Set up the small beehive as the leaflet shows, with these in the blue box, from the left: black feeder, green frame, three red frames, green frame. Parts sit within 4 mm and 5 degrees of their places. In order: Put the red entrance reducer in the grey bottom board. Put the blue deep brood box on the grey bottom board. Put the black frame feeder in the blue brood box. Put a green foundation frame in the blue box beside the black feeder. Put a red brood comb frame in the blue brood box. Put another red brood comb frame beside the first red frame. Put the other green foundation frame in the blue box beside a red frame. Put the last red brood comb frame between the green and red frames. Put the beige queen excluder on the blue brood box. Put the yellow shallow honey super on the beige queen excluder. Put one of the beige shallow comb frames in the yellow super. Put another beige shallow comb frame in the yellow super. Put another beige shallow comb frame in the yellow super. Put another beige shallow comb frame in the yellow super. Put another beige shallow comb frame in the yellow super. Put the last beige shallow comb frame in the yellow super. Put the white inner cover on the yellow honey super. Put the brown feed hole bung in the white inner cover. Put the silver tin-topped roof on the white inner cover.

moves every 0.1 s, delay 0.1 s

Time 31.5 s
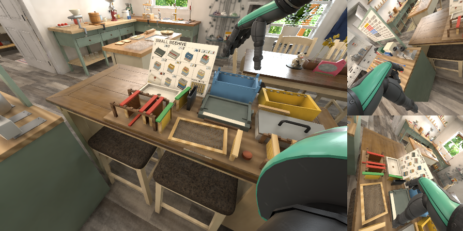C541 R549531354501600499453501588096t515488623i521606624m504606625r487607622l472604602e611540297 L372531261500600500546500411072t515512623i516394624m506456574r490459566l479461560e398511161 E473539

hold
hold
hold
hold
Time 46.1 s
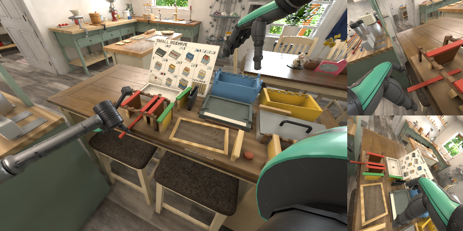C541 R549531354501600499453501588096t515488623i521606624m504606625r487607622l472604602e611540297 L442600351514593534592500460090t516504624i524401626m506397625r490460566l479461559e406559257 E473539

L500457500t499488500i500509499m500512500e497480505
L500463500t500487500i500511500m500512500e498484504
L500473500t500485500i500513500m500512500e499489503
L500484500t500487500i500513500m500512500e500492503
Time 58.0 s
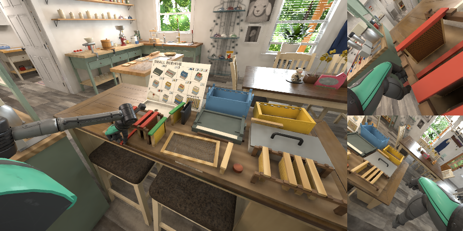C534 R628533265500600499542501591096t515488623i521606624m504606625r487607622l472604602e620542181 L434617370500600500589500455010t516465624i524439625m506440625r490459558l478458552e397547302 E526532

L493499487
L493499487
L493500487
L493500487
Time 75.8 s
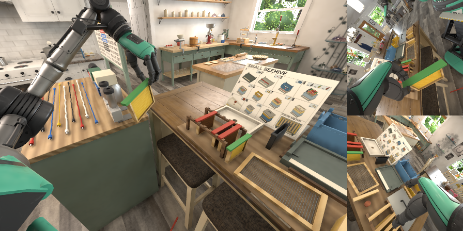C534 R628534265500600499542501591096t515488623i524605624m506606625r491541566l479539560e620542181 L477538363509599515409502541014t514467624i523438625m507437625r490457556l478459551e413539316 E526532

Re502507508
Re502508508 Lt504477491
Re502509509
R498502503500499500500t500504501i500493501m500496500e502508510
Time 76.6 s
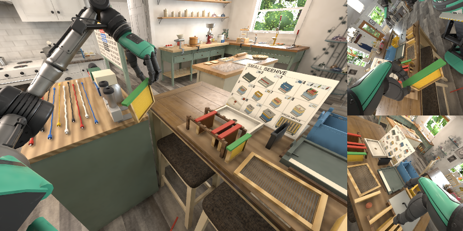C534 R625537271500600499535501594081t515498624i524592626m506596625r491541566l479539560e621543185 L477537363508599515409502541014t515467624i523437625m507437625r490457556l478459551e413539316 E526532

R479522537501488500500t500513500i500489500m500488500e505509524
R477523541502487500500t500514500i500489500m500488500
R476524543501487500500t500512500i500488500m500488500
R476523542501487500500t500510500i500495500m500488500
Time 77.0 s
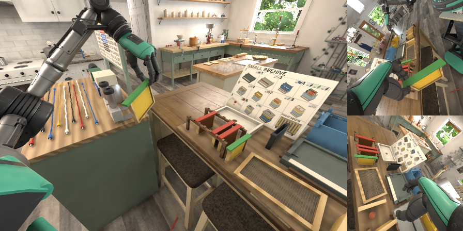C534 R615548288501600499517501598051t515513624i524578626m506581625r491541566l479539560e623550200 L477538363508599515409502541014t515467624i523437625m507437625r490457556l478459551e413539316 E526532

R476523541501487500500t500508500i500494500m500495500
R477524539501487500500t500502500m500495500
R477523539501487500500t500503500
R477523540501487500500i500497499m500497499
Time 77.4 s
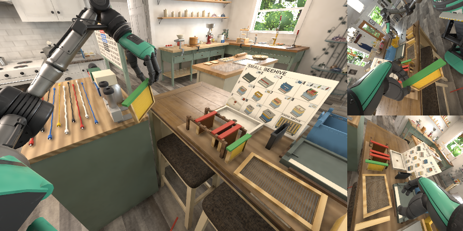C534 R605558306501600499498501600035t515521624i524571626m506572625r491541566l479539560e621558216 L477538363508599515409502541014t515467624i523437625m507437625r490457556l478459551e413539316 E526532

R477524540501487500500t501511498i499494498m500494498r499500498l500500498
R478524540501487500500t500502500i500499500m500499500r499500500l500500499
R478524540501487500500t500499500i500502501l500500501
R478524540501487500500r500500501l500500501
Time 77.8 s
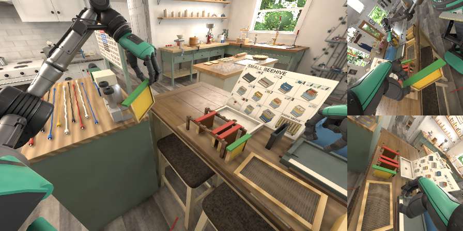C534 R595568323501600499478501597026t516527624i523568625m506568625r490540565l479539559e615563232 L477538363508599515409502541014t515467624i523437625m507437625r490457556l478459551e413539316 E526532

R478524540501487500500i500502500
R478523540501487500500m500501500
R479524540501488500500
R479523539502488500500
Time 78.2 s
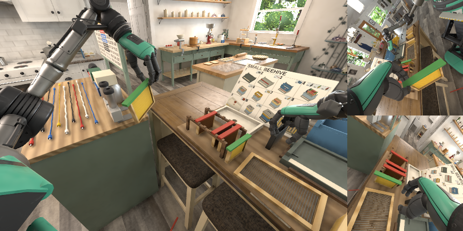C534 R585578341501600499459501591032t515523624i524570625m506570625r490540566l478539560e606565247 L477538363508599515409502541014t515467624i523437625m507437625r490457556l478459551e413539316 E526532

R481521536502489500500
R484518531501490500500
R489513523501493500500
R493509515501496500500
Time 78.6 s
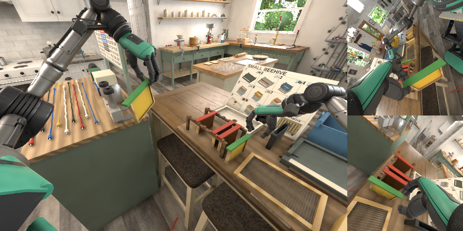C534 R576587355501600500444501583032t515523624i524570625m506570625r490540566l478539560e596563258 L477538363508599515409502541014t515467624i523437625m507437625r490457556l478459551e413539316 E526532

R497504507501498500500
hold
R501500500
hold
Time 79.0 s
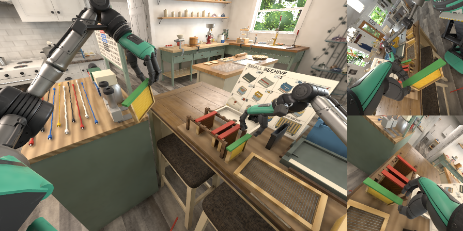C534 R574588358501600501442500581032t515523624i524570625m506570625r490540566l478539560e594563260 L477538363508599515409502541014t515467624i523437625m507437625r490457556l478459551e413539316 E526532

Lt502477491
hold
hold
R501508501500500501500
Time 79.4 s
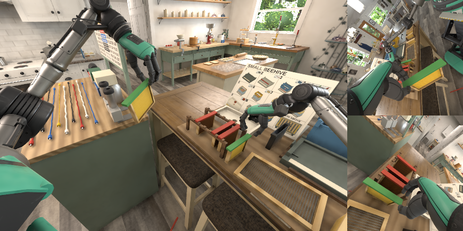C534 R575588359501600501442500581032t515523624i524570625m506570625r490540566l478539560e594563260 L477538363509599515409502541014t515467624i523437625m507437625r490457556l478459551e413539316 E526532

R501516502
R500518501500501501500
R499513500
R500507500
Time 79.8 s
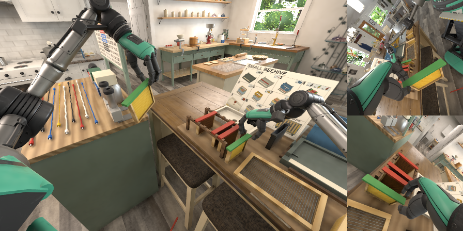C534 R575595359499600501443499582032t515523624i524570625m506570625r490540566l478539560e593565259 L477538363508599515409502541014t515467624i523437625m507437625r490457556l478459551e413539316 E526532

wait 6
R499499500
hold
hold
hold
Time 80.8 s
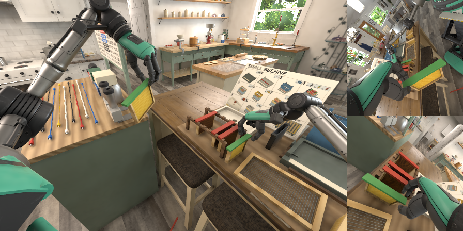C534 R575596359499600501443499582032t515523624i524570625m506570625r490540566l478539560e593565259 L477538363508599515409502541014t515467624i523437625m507437625r490457556l478459551e413539316 E526532

Rt500505500i500495500m500495500
Rt500511500i500489500m500489500
Rt500511500i500489500m500489500
Rt500506499i500497499m500497499r500500499l500500499
Rt501515495i499495498m500495497r500500497l501500498
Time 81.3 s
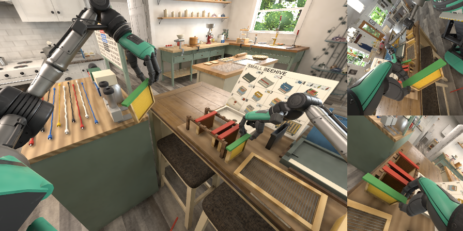C534 R575595359499600501443499582017t515530625i524562626m506562626r490540566l478539560e593565259 L477538363508599515409502541014t515467624i523437625m507437625r490457556l478459551e413539316 E526532

Rt503526490i498490496m500490495l501500497
Rt503526490i498488496m499488495r500500497
Ri498486495m499486494r500500497l501501497
hold
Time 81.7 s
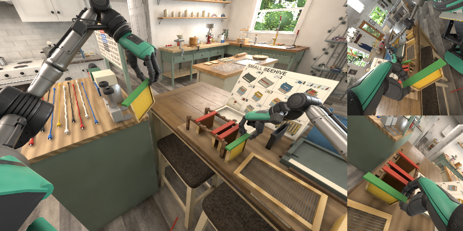C534 R575596359499600501443499582014t515533624i523563625m506563625r490540562l479539556e593565259 L477538363508599515409502541014t515467624i523437625m507437625r490457556l478459551e413539316 E526532

Rr500500497l501501498
Rr500500497l500500498
R500495500
R500486500t502525490r500501497l500500498
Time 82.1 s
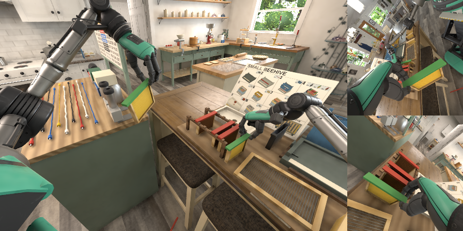C534 R575595359499600501443499582014t515533624i524562625m506562625r490540559l479540554e593565259 L477538363508599515409502541014t515467624i523437625m507437625r490457556l478459551e413539316 E526532

R500477500
R500473499
R500471499r500501499l500501499
R500471500
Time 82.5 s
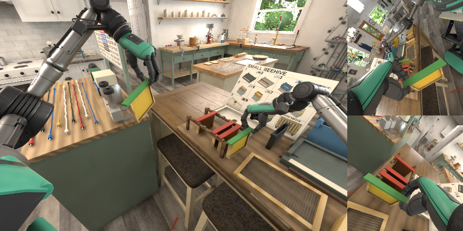C534 R575584359499600501443499582014t515533624i524562625m506562625r490541557l479540552e594561261 L477538363509599515409502541014t515467624i523437625m507437625r490457556l478459551e413539316 E526532

R500471500
R500472500m500488495r499501499l500501499
R500472499e503484504
R500471497
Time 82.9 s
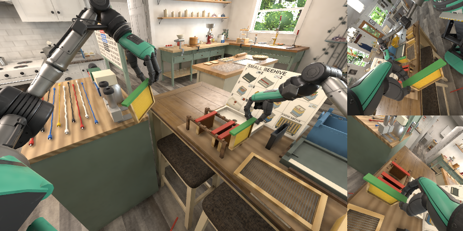C534 R574572359500600501442499582014t515533624i524562625m506562625r490542556l478542551e595555263 L477538363508599515409502541014t515467624i523437625m507437625r490457556l478459551e413539316 E526532

R502472494500499500500
R502474489500498500500
R504477481501494499500
R506478472503489498500
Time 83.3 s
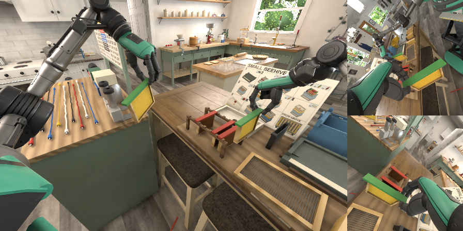C534 R576561354501600502439499579014t515533624i524562625m507562625r490542556l478542551e597551261 L477537363509599515409502541014t515467624i523437625m507437625r490457556l478459551e413539316 E526532

R508479463503486497500
R510481456503484497500
R511482452503483497500
R511483452503483497500
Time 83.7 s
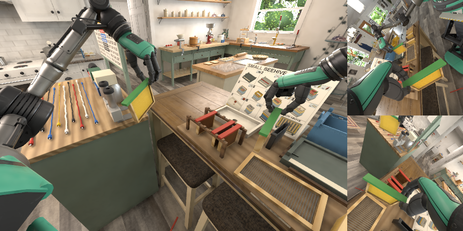C534 R580552337505599509423498563014t515533624i524562625m507562625r490542556l478542551e606553252 L477537363509599515409502541014t515467624i523437625m507437625r490457556l478459551e413539316 E526532

R510484454503484497500
R510485457503485497500
R508487466502488498500
R505491477500492499500e509495486
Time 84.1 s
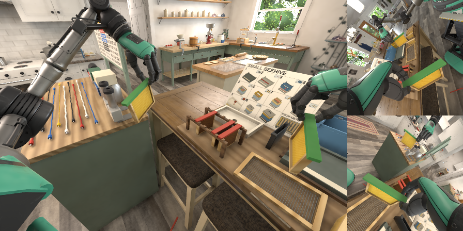C534 R584546319507598516411499545014t515533624i524562625m507562625r490542556l478542551e612554243 L477537363509599515409502541014t515467624i523437625m507437625r490457556l478459551e413539316 E526532

R503495487500495499500e507493490 Lt501478491
Re504496495
hold
hold
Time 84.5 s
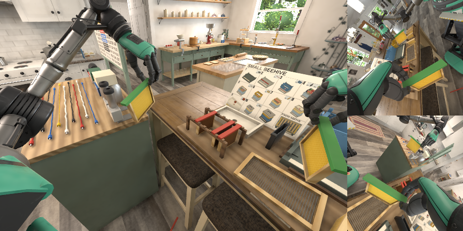C534 R585545316507598517409500541014t515533624i524562625m507562625r490542556l478542551e614553240 L477537363508599515409502541014t514467624i523438624m507437625r490457556l478459551e413539316 E526532

hold
hold
B500500501
B500500504
Lt503477492 B500500510
